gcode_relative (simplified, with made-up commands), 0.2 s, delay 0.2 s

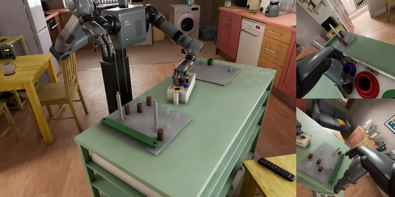R 374 -477 1227, 0 0 -100, 100 0 0, 96, tips 17 -13 122, 29 106 123, 6 107 125, -18 107 121. L 537 -67 953, -1 -3 -100, 17 99 -3, 40, tips 17 -18 123, 26 -75 125, 6 -74 124, -13 -42 57. Base. Camera 1159 -1085 1512, -57 66 -49, 77 63 -5

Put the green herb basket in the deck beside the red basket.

T2 G91 G1 X-0.6 Y5.7 Z10.3 A0.0 B0.0 C0.0 S45.6
T2 M100 (thumb) -0.1 2.3 0.0
T2 M100 (index) 0.4 -2.9 0.0
T2 M100 (middle) 0.0 -3.6 0.0
T2 M100 (ring) 0.1 1.2 4.9
